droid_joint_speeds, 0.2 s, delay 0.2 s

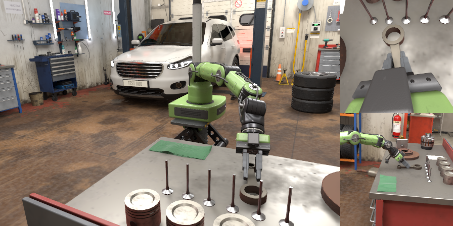R joints 47 80 -7 34 16 24 19, 413 -604 22, 16 -71 -69, -98 -22 0, 23. Torso joints 228. Camera 518 -1287 410, -45 85 -29, 89 46 -3

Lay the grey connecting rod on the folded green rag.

[0.00, -0.33, 0.06, 0.46, 0.02, -0.14, -0.03, 0.99, 0.000]
